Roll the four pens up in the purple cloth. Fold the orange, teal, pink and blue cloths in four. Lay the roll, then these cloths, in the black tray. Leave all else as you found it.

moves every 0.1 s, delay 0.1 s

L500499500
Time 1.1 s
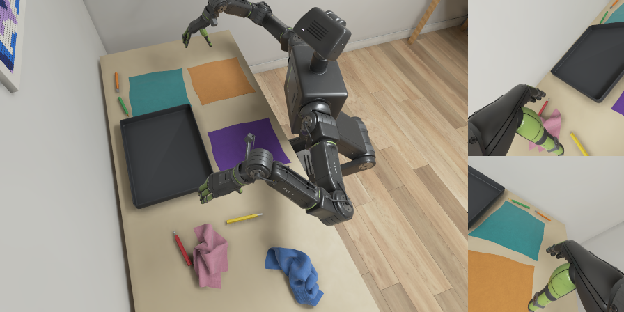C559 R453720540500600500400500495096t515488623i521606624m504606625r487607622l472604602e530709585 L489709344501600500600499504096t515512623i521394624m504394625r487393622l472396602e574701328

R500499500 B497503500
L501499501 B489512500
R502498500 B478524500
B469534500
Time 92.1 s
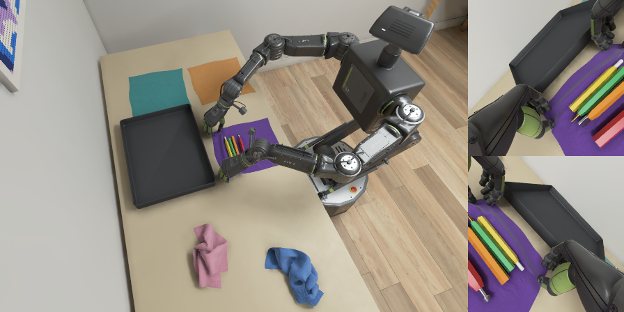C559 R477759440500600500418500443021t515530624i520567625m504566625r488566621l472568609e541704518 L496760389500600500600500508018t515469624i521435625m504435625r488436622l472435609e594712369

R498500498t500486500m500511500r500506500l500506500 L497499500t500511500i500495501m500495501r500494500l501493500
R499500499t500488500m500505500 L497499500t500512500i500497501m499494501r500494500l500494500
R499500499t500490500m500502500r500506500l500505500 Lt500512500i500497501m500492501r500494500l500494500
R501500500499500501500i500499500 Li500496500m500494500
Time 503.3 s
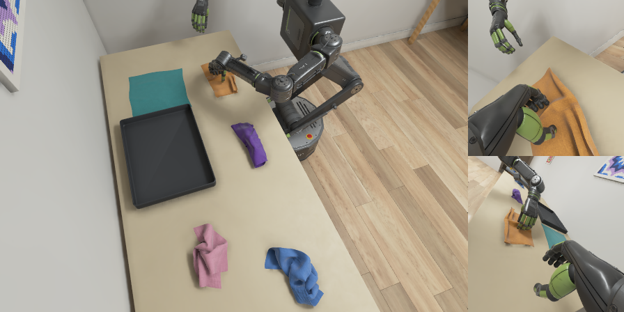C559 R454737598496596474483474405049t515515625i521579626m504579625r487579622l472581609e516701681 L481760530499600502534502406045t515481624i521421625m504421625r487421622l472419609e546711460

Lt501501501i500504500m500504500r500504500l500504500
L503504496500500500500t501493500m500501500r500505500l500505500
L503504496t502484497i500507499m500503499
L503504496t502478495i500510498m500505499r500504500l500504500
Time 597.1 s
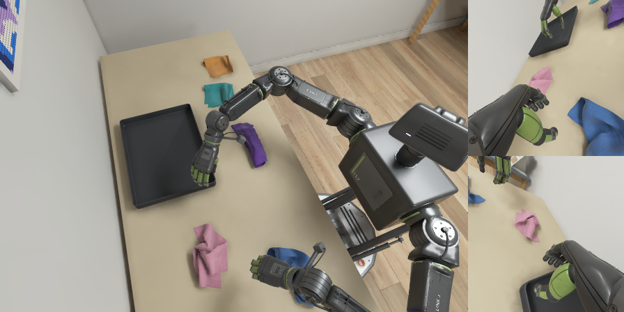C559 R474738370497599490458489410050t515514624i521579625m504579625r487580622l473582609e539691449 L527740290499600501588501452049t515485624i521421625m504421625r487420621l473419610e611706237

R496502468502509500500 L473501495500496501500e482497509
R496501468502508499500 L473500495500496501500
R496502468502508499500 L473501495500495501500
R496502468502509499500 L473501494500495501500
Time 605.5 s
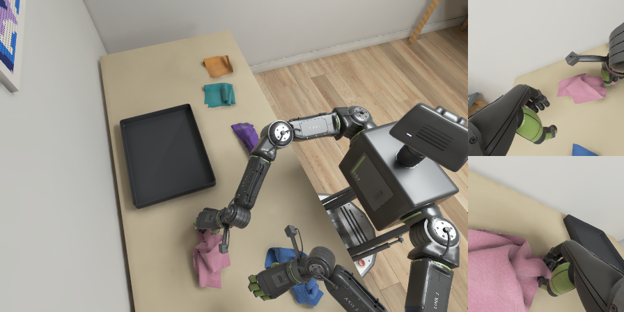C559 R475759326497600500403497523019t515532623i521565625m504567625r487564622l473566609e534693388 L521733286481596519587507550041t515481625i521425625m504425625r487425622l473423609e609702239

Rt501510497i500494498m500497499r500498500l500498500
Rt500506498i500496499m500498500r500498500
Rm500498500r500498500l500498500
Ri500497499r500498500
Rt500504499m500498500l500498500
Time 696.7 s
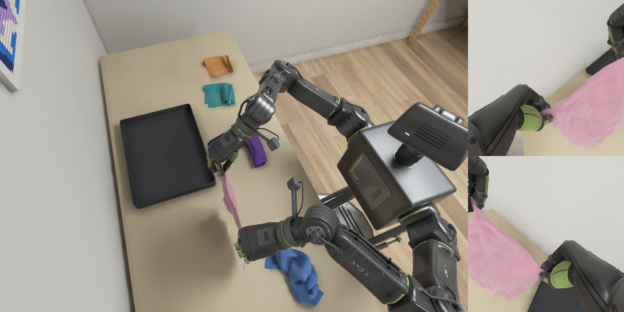C559 R488686350488598485415482451000t513539625i520550625m504549625r487547622l473549610e535674437 L506686298481598504597518517000t516458625i522446626m504454625r487453622l472451610e598664257

B524487504
hold
hold
hold
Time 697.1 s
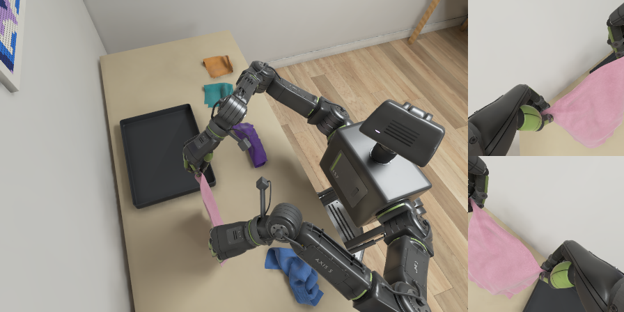C559 R472689350490598485415484450000t513539625i520550625m504549625r487547622l473549610e522674438 L491688299483598504597516518000t516458625i522446626m504454625r487453622l472451610e588664258

hold
hold
hold
hold
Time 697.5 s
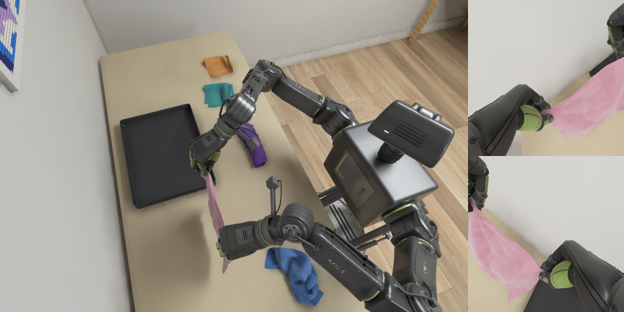C559 R475687350489598485415483450000t513539625i520550625m504549625r487547622l473549610e523674438 L495687298482598504597517518000t516458625i522446626m504454625r487453622l472451610e589664258

hold
hold
hold
hold
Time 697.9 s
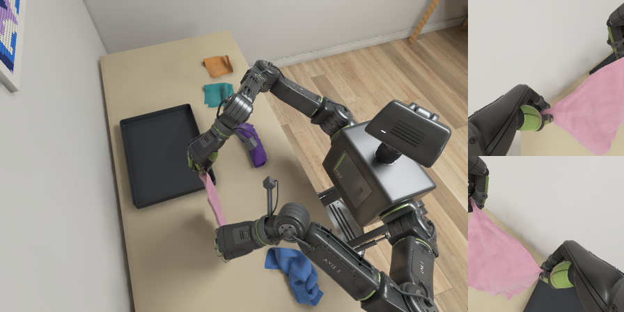C559 R475687350488598485415482450000t513539625i520550625m504549625r487547622l473549610e523674438 L495687299481598504597518518000t516458625i522446626m504454625r487453622l472451610e589664258

R496499498 L496499498
R491498497501501500500 L492498496
R486496495501502500500 L487497494499499499500
R483496494501503500500 L484496492
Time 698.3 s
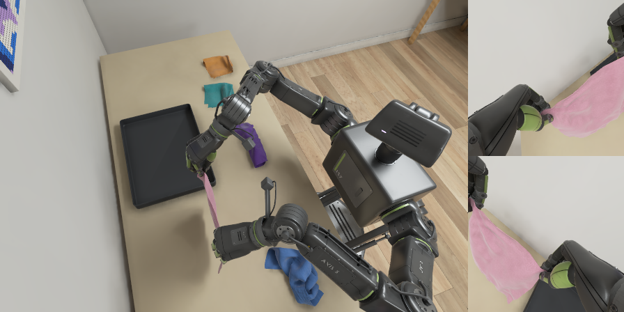C559 R472687349488598486415483451000t513539625i520550625m504549625r487547622l473549610e522673435 L492687297482598504597517518000t516458625i522446626m504454625r487453622l472451610e586664260

R481497494501503500500 L483496491499499499500
R480497493501502500500 L482497491
R482497493 L483498492500499500500
R484498494500501500500 L484498493500499500500
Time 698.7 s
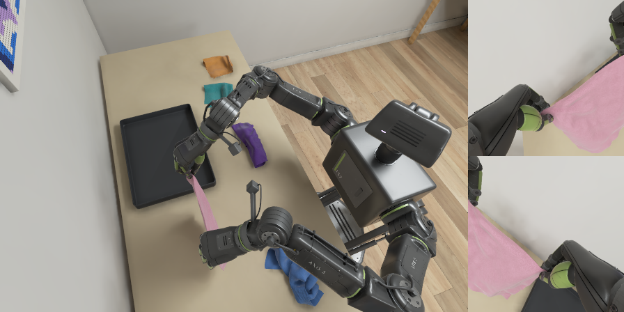C559 R464685346489599488413484453000t513539625i520550625m504549625r487547622l473549610e521673427 L484686294484599502597516519000t516458625i522446626m504454625r487453622l472451610e580665264

R487499495 L487499494
R488500495501500500500 L489501496
R489502495 L490502496500500499500
R490503496500500499500 L490503496
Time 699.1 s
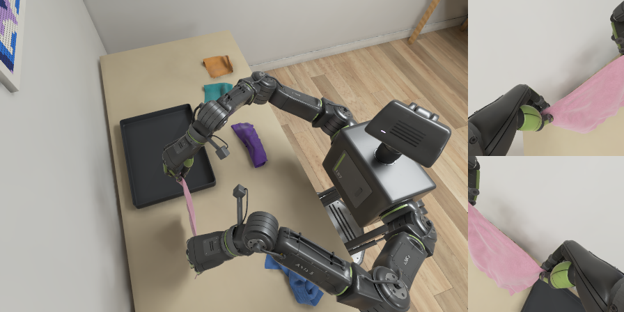C559 R457686344489599489413485454000t513539625i520550625m504549625r487547622l473549610e520673421 L478686291484599502597515520000t516458625i522446626m504454625r487453622l472451610e576667268

R492503497 L492502496
R495501498 L495501498
R499500499 L498500499
hold
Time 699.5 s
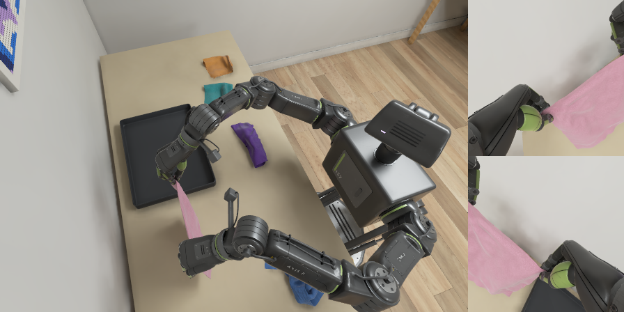C559 R454687343490599489413486454000t513539625i520550625m504549625r487547622l473549610e519674419 L474687290485599502597514520000t516458625i522446626m504454625r487453622l472451610e574668270

hold
hold
hold
R503501501 L504502501
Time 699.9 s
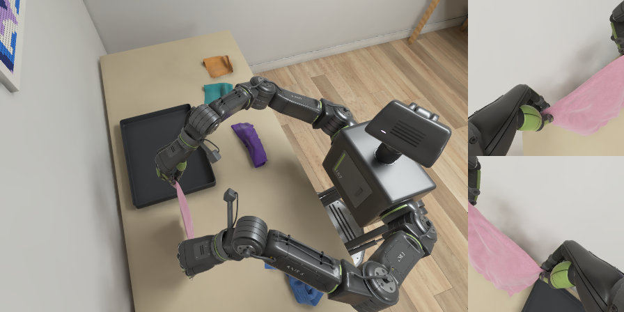C559 R454687343490599489413486454000t513539625i520550625m504549625r487547622l473549610e519674419 L474687290485599502597514520000t516458625i522446626m504454625r487453622l472451610e574668270

R506504502 L506504502e503497497
R509507503e500500510 L509506503
R512508505 L512508504
R513508505 L513509505
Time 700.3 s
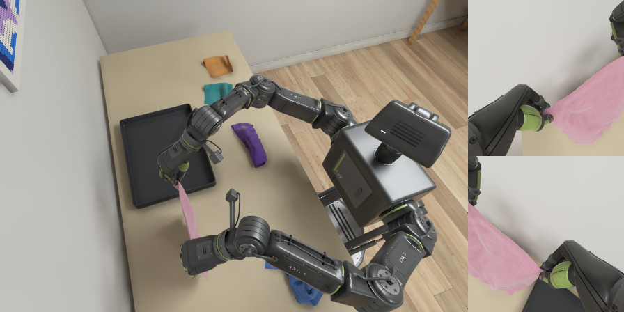C559 R456690343490599489412486454000t513539625i520550625m504549625r487547622l473549610e519675422 L476689291485599502597514520000t516458625i522446626m504454625r487453622l472451610e576667268

R513510505 L513510505
R515511505 L514510505
R516511506 L516511505
R517511506500500500500 L517510506
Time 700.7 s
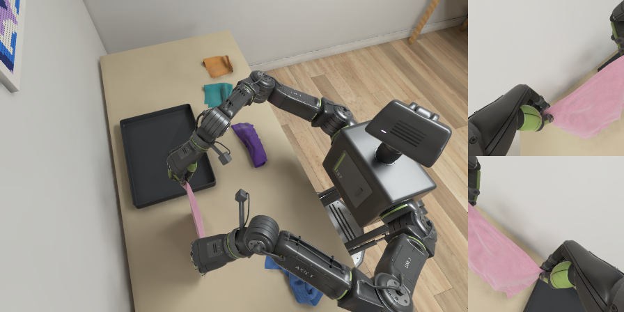C559 R461694345490599489413486454000t513539625i520550625m504549625r487547622l473549610e520676428 L481694293485599502597514520000t516458625i522446626m504454625r487453622l472451610e580668263

R517511506 L517511506500500500500
R517511506500500501500 L517511506500500501500
R517511506 L517511506
R517511506 L517512506
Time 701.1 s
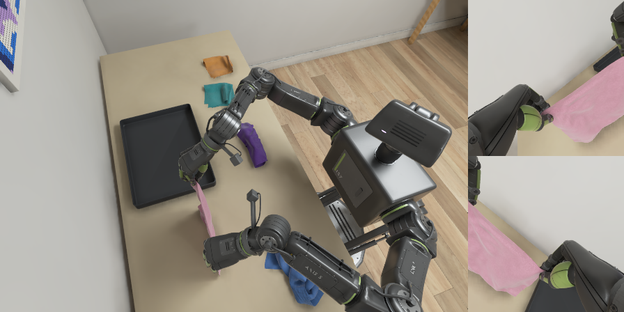C559 R469700348489599489413485454000t513539625i520550625m504549625r487547622l473549610e520679437 L489700295484599502597516520000t516458625i522446626m504454625r487453622l472451610e585669257

R518512506499500500500 L517513506499500500500
R518513507e504503514 L517514506e509500494
R518514506 L517513507500500501500
R518513506500500500500 L517513507
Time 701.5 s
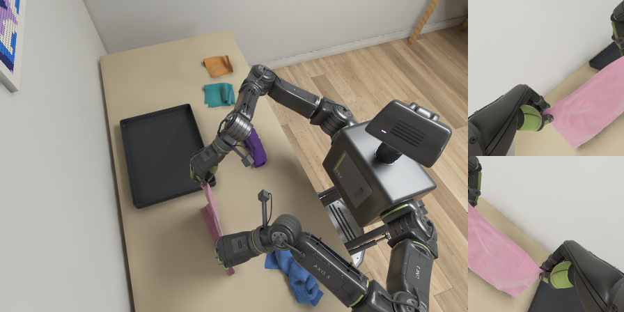C559 R476706351488599488413484454000t513539625i520550625m504549625r487547622l473549610e522681443 L496706298483599501597516520000t516458625i522446626m504454625r487453622l472451610e589670254

R517513506500500501500 L517514506
R516514506 L517514506
R517514506 L517513506
R517513506500500500500 L516513506500500501500
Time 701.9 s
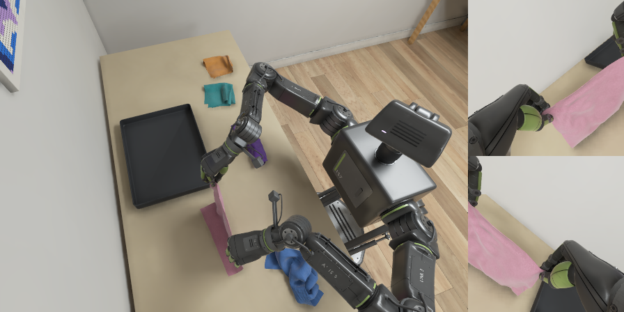C559 R483713353487598487413483454000t513539625i520550625m504549625r487547622l473549610e523684447 L503713300482598502597517520000t516458625i522446626m504454625r487453622l472451610e592672251

R516512506499500501500 L516513506
R516512506499500501500 L516513506499500501500
R516512506500500501500 L515512505499500502500e505501497
R516512506500500501500 L515512506
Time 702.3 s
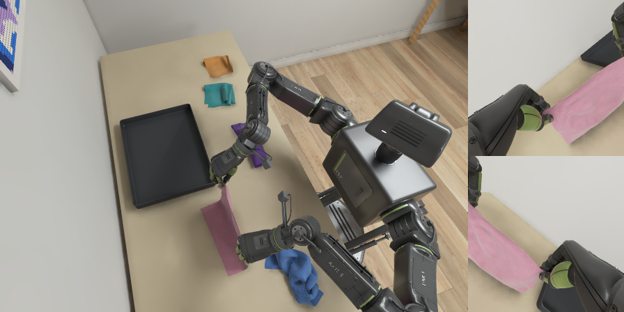C559 R489718355486598486413481454000t513539625i520550625m504549625r487547622l473549610e524686451 L509718303481598501596519520000t516458625i522446626m504454625r487453622l472451610e594673249

R516512506499500501500 L516512506500500501500
R515512505 L516513505
R514511505500500501500e503501506 L514512505
R513511504 L513511505
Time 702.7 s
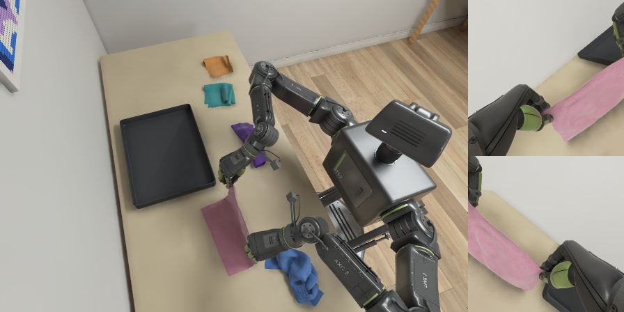C559 R496724358485598486413480454000t513539625i520550625m504549625r487547622l473549610e526689455 L516724305479598501596521520000t516458625i522446626m504454625r487453622l472451610e596675247

R512509504 L512509505
R512509505 L512509504
R512509505 L512510504
R510508503 L509508503
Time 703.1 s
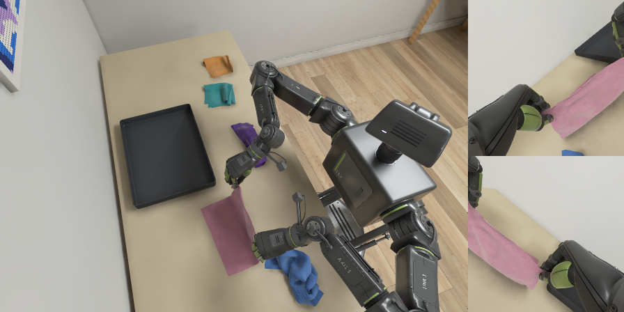C559 R500728360484598486414479454000t513539625i520550625m504549625r487547622l473549610e526690456 L521729307479598501596520520000t516458625i522446626m504454625r487453622l472451610e596676246

R507505502 L507505502
R504502501 L504502501
L502500501
hold
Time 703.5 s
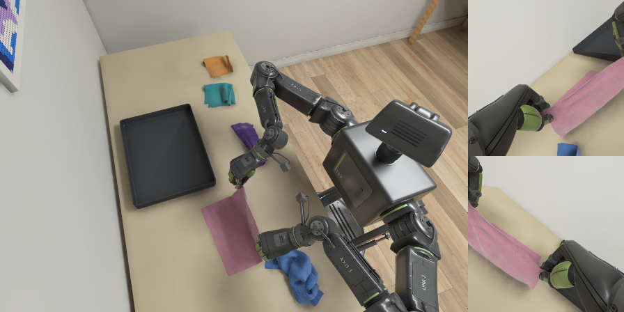C559 R503731361484598486413479454000t513539625i520550625m504549625r487547622l473549610e526691457 L523731308479598501596520520000t516458625i522446626m504454625r487453622l472451610e596677246

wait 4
R501499500
hold
hold
R498499498501500498500 L499499499500500499500
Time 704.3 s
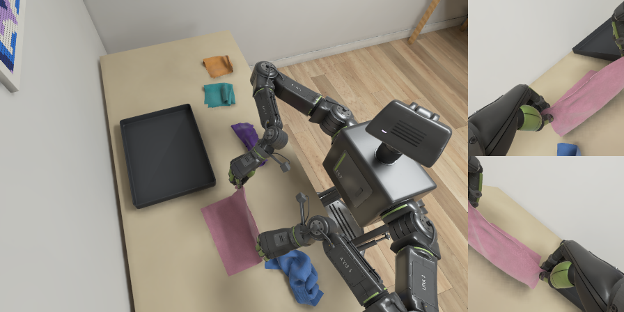C559 R503731361484598486413479454000t513539625i520550625m504549625r487547622l473549610e526691457 L523731308479598501596520520000t516458625i522446626m504454625r487453622l472451610e596677246

R494499496502499496500 L496499498501499497500
R489499494503499494500 L492499497502499494500
R485500493504499493500 L490500496502499491500e494495505
R483501493504499492500 L489501495502499491500e493495506
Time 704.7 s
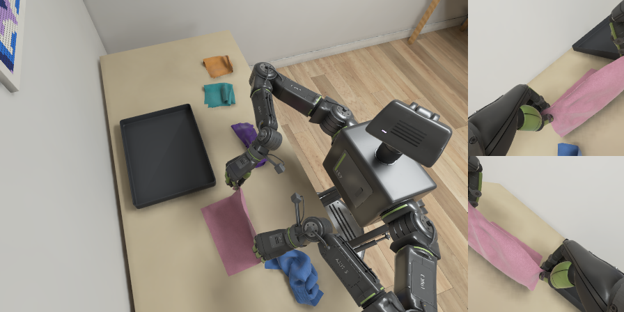C559 R500731359491599489413487453000t513539625i520550625m504549625r487547622l473549610e525690454 L521732307486599503597513521000t516458625i522446626m504454625r487453622l472451610e595677247

R484501493504499492500 L488502495502499491500
R484501493505499492500 L488502495502499491500
R484502492505498492500 L488502495502499491500
R484504492505498492500 L487504494503498491500
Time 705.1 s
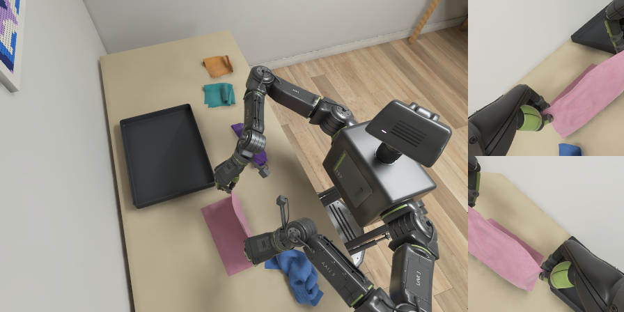C559 R493732356504600496413502451000t513540625i520550626m504549625r487547622l473549610e522689448 L516733305500600505597499523000t516458625i522446626m504454625r487453622l472451610e591676249

R484505492505499492500 L487507494503498491500
R484507493505499492500 L487508493502499491500
R485510493505499493500 L487510493502499491500
R486512494504499493500e494501480 L487511494502498492500
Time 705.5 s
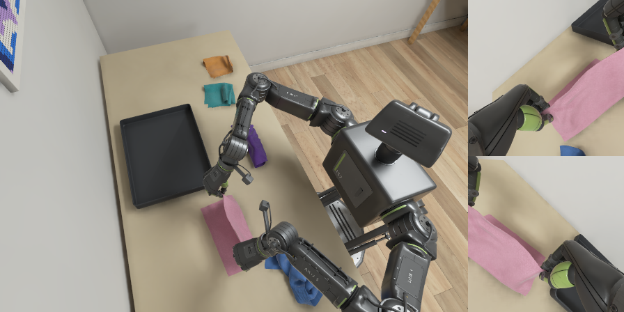C559 R486736353517599504415516450000t513540625i520550626m504549625r487547622l473549610e519690440 L510736302514599509596484525000t516458625i522446626m504454625r487453622l472451610e586678252

R487512494504499493500 L488512494502498493500
R488511494504499494500 L489512494502499493500
R489512494504499495500 L489512495502499493500
R490512495503499495500 L490511496502498494500
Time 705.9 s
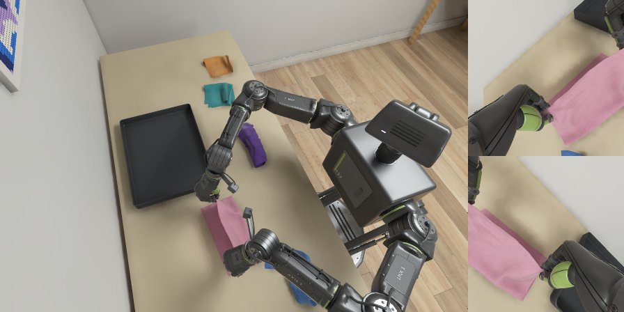C559 R479742350528595511419529450000t513540625i520550626m504549625r487547622l473549610e516692429 L504743299527595513592471526000t516458625i522446626m504453625r487453622l472451610e578683256

R491511496503499496500 L491512496502498495500
R492511496503499496500 L492512496501499496500e489507508
R492512495503499496500 L492512495501499496500e489506509
R493512496503499496500 L493512496501499496500
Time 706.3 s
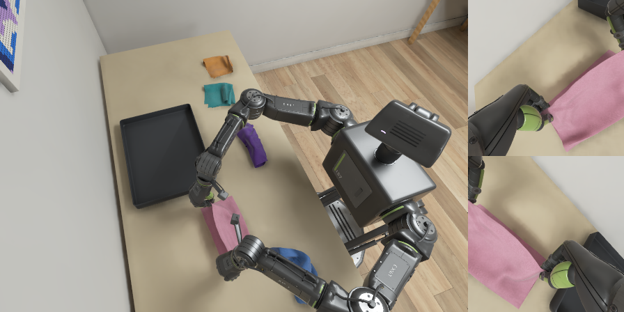C559 R475747348534593516422537450000t513540625i520551626m504549625r487547622l473549610e514695422 L500748298534593516589463527000t516458625i522446626m504453625r487453622l472451610e574686260

R494512497502500497500 L494513497501499496500
R495510497502500498500 L495511498501499497500
R496508498502500498500 L496509498501499497500
R497507498501500498500 L497507498501500497500
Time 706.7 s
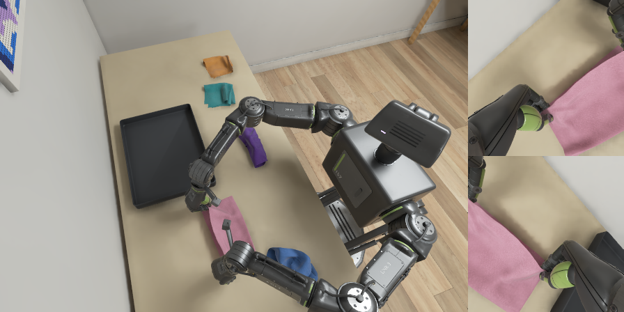C559 R473752347538590519424543451000t513540625i520551626m504549625r487547622l473549610e513698416 L498753297539590518586458528000t516458625i522446626m504453625r487453622l472451610e570690262

R498507499501500498500 L498508498501500498500
R498508499501500498500 L498508499501500498500
R498507499502500498500 L498508499
R499505499 L499507499500500498500
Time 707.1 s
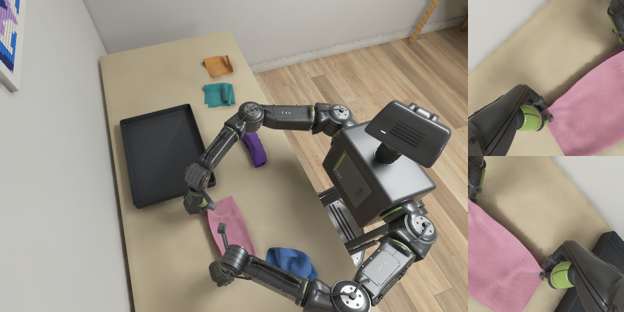C559 R472756346541589521425546452000t513540625i520551626m504549625r487547622l473549610e513700412 L496757296542589519585454527000t516458625i522446626m504453625r487453622l472451610e568693264

R500504499 L500504499
R501502500500500500500 L501501500
L501500501
hold
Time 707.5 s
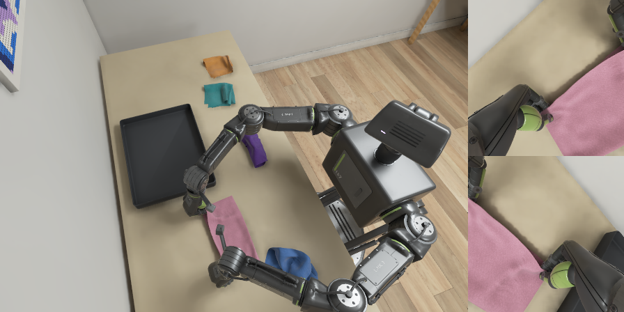C559 R472757346542588521426547452000t513540625i520551626m504549625r487547622l473549610e513701411 L496758296543588519584453527000t516458625i522446626m504453625r487453622l472451610e567694264

hold
hold
R500499501499500502500 L501499500500500502500
R500499500497500504500t503515494i500491496m500498498r500502500l500502500 L500499500499500505500t500485494i498510496m501502498r500498500l500498500
R500499500496500506500t502503498i501504501m500505500r500508500l499506500 L499498500497500507500t500498498i499501498m500493500r500492500l499493500
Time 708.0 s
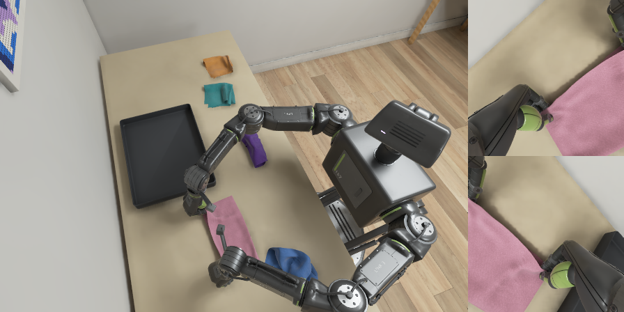C559 R471757346539590519424544451000t513540625i521551626m504550625r487548622l473549610e513701413 L496759296540590519586456527000t516458625i522446626m504453625r487453622l472451609e568693263

R499498499495500508500t502498500i500504500m500506500r500506499l500508500 L499498500497500509500t499503499i499499499m500492500l500492500
R498498498494500509500t502489500i500515500m500513500r500514500l500515500e500498514 L498498499497500510500t499514500i500490499m500487500r500482501l500487500
R498498498493500509500t502495500i500508499m500506501r500506500l500506500 L497498498497500510500t499510500i500495499r500494500l501494500
R497497498494500508500t501487499i500517498m500513500r500513500l500508500 L496497499496500510500t500515500i500487500m500486500r501492499l500488500
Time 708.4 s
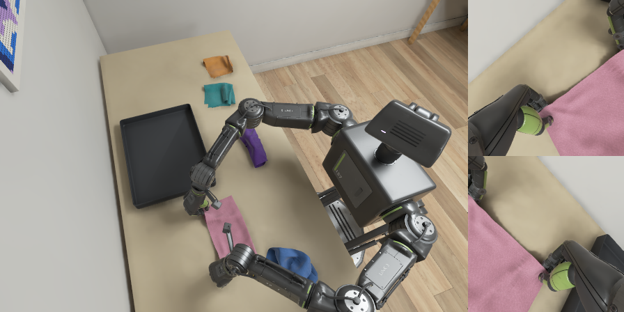C559 R470757345529595513420532448008t515534625i521557627m504559625r487558621l472561610e513700418 L494759295529595515590468529008t515465624i521441625m504443625r487440622l472440610e571692261

R497496498494501508500t500497499i500505499m500503500r500504500 L497496499496500510500t500505500i500496500m500494500r500496499l500494500
R497494498494501508500t500490500i500510500m500510500r500510500l500511500 L497493499497500510500t500509500i500491500m500491500r500490500l500489500e506493496
R498491499495500508500t500495500i500504500m500505500 L497490499498500509500t500505500i500495500
R498488500496500507500t500493500i500507500m500508500r500508500l500509500 L498487498498500507500t500505500i500494500m500494500r500493500l500494500
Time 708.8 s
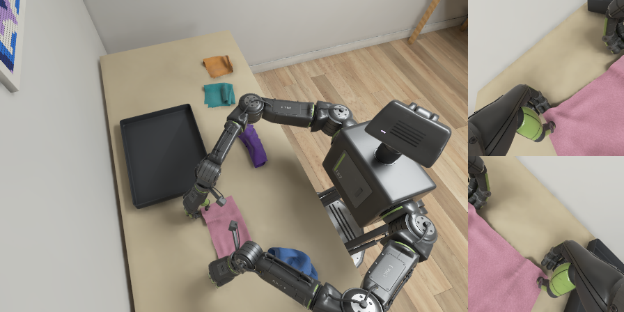C559 R468756344518598505417517447027t515526624i521568625m504568625r487568622l472569610e514700424 L492757294514598510594483530028t515475624i521432625m504432625r487432622l472430610e573690258

R498485500497500505500t500495500r500505500e501493505 L499484499498501506500t500504500m500496500r500496500l500496500
R499484501497500503500e501491504 L500483500498501504500
R500484500498500503500i500502500m500502500r500502500l500502499 L500482499499501503500t500503500i500498500m500498500r500498500l500497500
R500483501498500503500 L500484499499502503500r500498500
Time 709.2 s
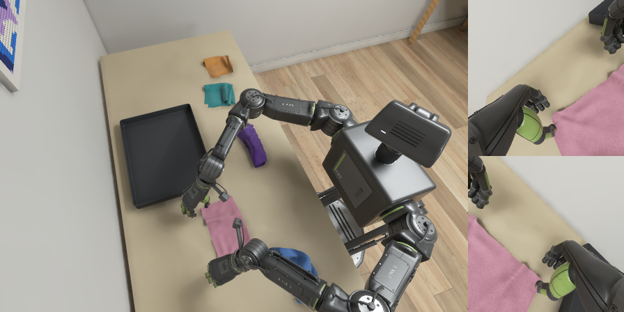C559 R466750344510599500416509446038t515520624i521573625m504573625r487574622l473576610e514697428 L491751294507600507595491529037t515479624i521427625m504427625r487427622l472424610e576687257

R501481503498500503500l500501500 L501486500499503503500t500504500i500496500m500496500r500496500l500496500
R503477511498501504500 L502487503499508504500
R507473519498502504500 L504487506499512504500t500504500i500496500m500496500r500496500l500496500
R510475524499502504500 L505490508499515502500r500497500
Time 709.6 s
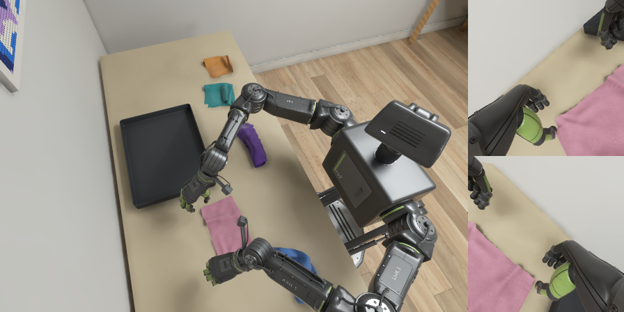C559 R467741347505600497415503447040t515519624i521574625m504574625r487575622l472577609e516694432 L491745294502600506598497521045t515483624i521423625m504423625r487423622l472420610e578685256

R511479526499502503500 L505492509500516501500t500504500i500496500m500497500r500496500l500497500e504500496
R510482527499502502500 L504495508500516501500e504501496
R510483527499502501500 L504495508499516502500t501504500i500496500m500496500r500497500l500497499
R510485528499502501500 L505496509499516501500i500498500r500498500
